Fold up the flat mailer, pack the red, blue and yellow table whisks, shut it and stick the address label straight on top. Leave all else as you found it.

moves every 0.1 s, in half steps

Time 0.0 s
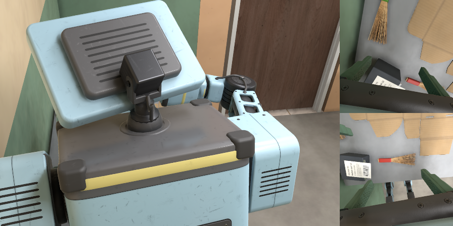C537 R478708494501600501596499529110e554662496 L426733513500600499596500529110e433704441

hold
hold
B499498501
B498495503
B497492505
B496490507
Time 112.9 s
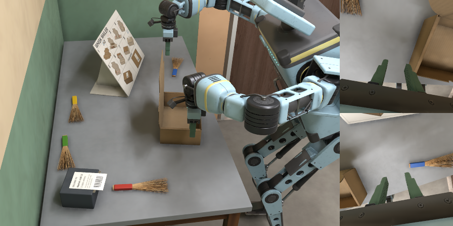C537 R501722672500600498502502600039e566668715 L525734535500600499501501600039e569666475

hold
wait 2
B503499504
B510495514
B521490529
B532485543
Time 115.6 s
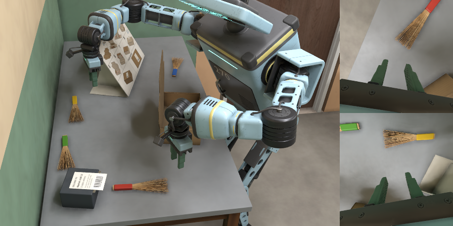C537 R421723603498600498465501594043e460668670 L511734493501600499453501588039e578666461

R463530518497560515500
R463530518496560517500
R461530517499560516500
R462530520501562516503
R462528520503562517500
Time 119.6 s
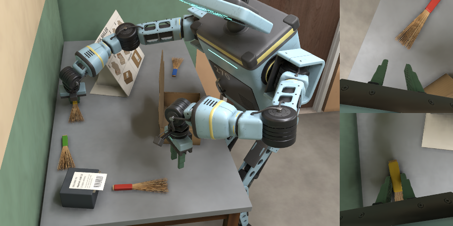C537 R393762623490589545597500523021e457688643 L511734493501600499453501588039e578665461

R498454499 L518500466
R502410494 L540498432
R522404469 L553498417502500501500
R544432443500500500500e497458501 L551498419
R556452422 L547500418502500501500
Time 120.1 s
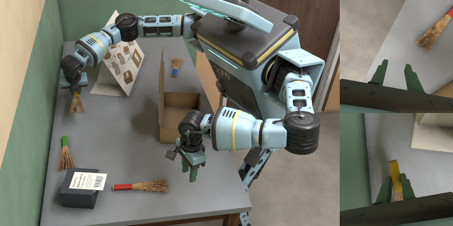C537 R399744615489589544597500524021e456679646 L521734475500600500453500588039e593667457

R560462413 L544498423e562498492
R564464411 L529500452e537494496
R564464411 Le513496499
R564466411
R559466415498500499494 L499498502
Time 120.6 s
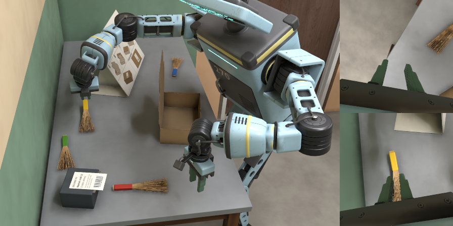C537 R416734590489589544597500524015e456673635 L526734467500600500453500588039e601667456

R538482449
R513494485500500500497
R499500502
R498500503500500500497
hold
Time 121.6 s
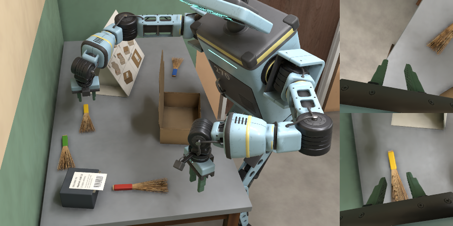C537 R414739596492593536598500522047e455675640 L526734467500600500453500588039e601667456

R468544563481502496500
R469542562481502496500
R476528545488502496500
R489512519
hold
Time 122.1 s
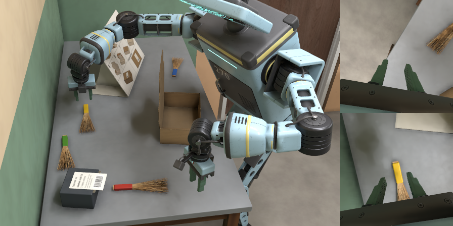C537 R408747607495597526598500521047e456679653 L526734467500600500453500588039e601667456

R501500498
hold
hold
hold
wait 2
R503538495500500500496
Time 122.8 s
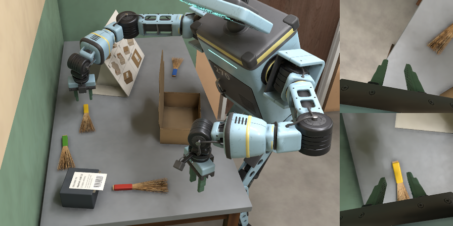C537 R409747607495596526598500521047e456679653 L526734467500600500453500588039e601667456

R507572490500500500494
R507576493
R502552497
R501534498
R500520500
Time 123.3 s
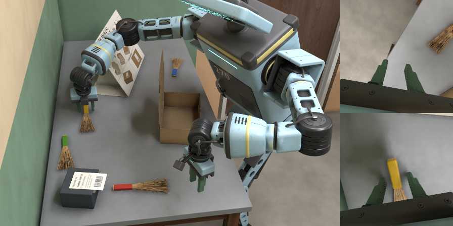C537 R410762605495596526598500521042e456686650 L526734467500600500453500588039e601667456

R499510502499500502494
hold
R500502500500500500494
hold
R497502501500500500494
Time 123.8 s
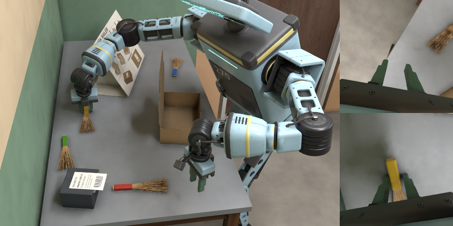C537 R410763605495596526598500521031e456687650 L526734467500600500453500588039e601667456

hold
R499502502500500500494
hold
R500502500500500500494
hold
R500502500500500500494
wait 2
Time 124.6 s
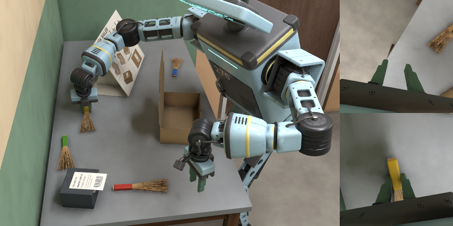C537 R410763605495597526598500521021e456687650 L526734467500600500453500588039e601667456

R499460502
R501422498
R508408481
R519424462e497462486
R527434443e496466468
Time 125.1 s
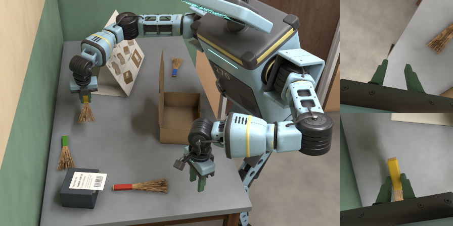C537 R412745600494597525598500521021e456679651 L526734467500600500453500588039e601667456

R533444431
R537448426
R533450431
R522472457
R509490484
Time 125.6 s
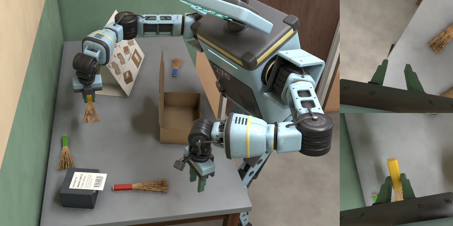C537 R420734584495596526598500521021e456674640 L526734467500600500453500588039e601667456

R500500500
hold
hold
hold
B499501497
B494504488
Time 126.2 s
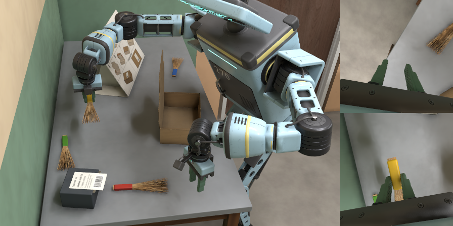C537 R420734586495597526598500520021e456674640 L526734468500600500454500589039e601667456

B488509475
B482515461
B477520449
B473524439
B470527432
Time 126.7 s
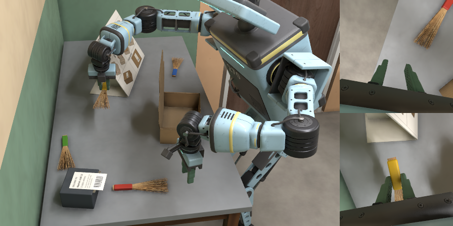C537 R434734613499597526600500503021e476674658 L518734478500600500470500595039e591667454

B468528427
B467529425
B467530425
B468529427
B470527431
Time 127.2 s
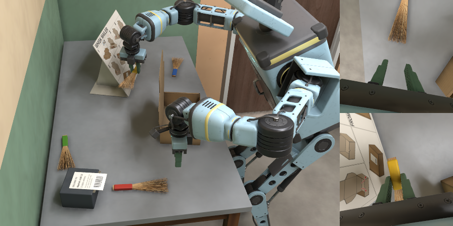C537 R467734649506597525597500475021e519674681 L510734497500600500497500600039e574667453

B474523439
B478520449
B482515460
B487510472
B494505486
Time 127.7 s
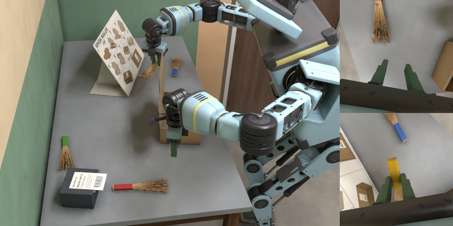C537 R488733665510597524592500461021e549674690 L508734508500600500512500599039e563667455

hold
hold
hold
hold
R503490502
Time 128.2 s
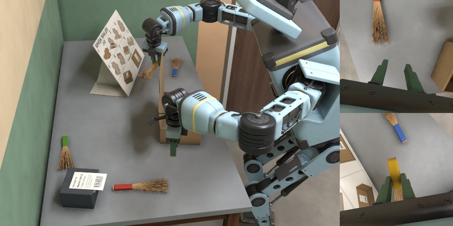C537 R489734666510596524592500461021e550674690 L508734508500600500513500599039e562667456

R509450508
R519410518500498500500
R547410537501496503500
R573438560502494504500
R587466575502492504500
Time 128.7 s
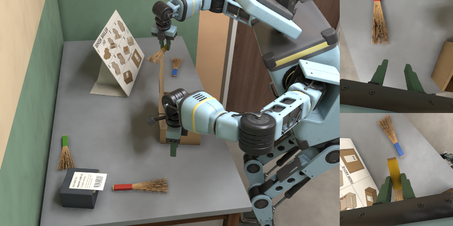C537 R501716675507596526593503464021e559666701 L508734508500600500513500599039e562667455

R593484577502492504500
R599490568501492506500
R596492547499490504500
R567496483501490503500e541500528
R530502418502492504500e479490488
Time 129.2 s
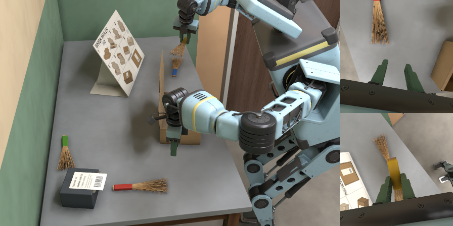C537 R522713682500596527596508472021e581667718 L508733509500600500513500599039e562667456

R500504381502492504500e437488461
R487506374499490504500e424488445
R485506375499490504500e421488435
R485504378499492504500e423486429
R485504378499492504500
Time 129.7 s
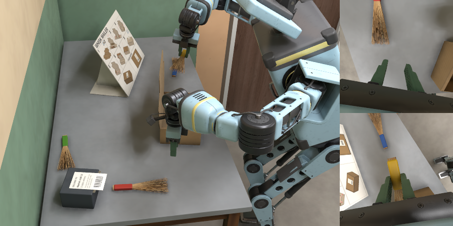C537 R519715650494596528597512480021e562663703 L508734508500600500513500599039e562667456

R483504377500490507500
R483504377500490507500
R483504377498492506500e442492401
R483506377498492506500e451472395
R485510378500490507500e460476392
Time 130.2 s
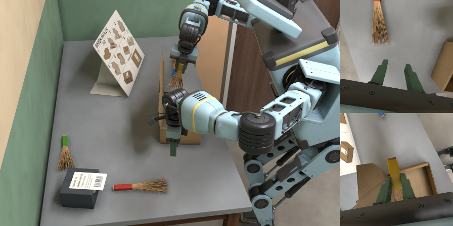C537 R513716617486595528598518488021e545660678 L508734508500600500513500599039e562667456

R485532388501490506500e466504398
R488560404499492504500e473528413
R492590438
R496602471
R500574493
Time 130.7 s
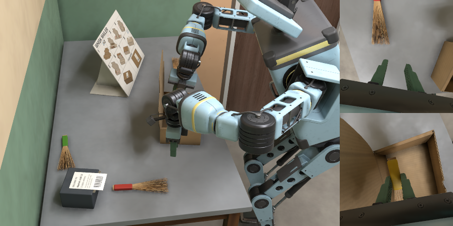C537 R511736598482595527598520493021e538668657 L508734508500600500513500599039e562667456

R500526500499498502500
hold
hold
hold
hold
R497498501
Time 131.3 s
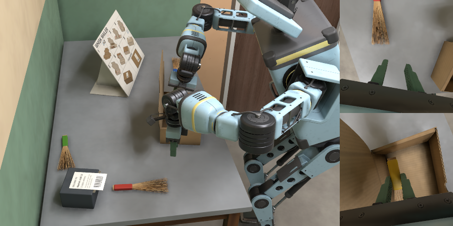C537 R511737599481595527597521493021e538670657 L508734508500600500513500599039e562667456

hold
hold
hold
R492542502500502500500
R485584504
R484598506
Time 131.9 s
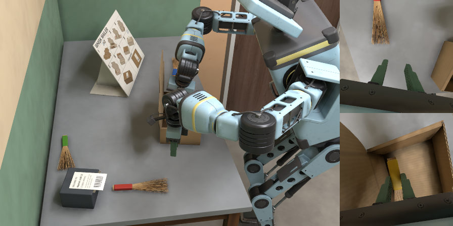C537 R509745599482595527597521492021e538675656 L508734508500600500513500599039e562667456

R486584503
R491564499
R494544498
R496524499
R499514502500500500511
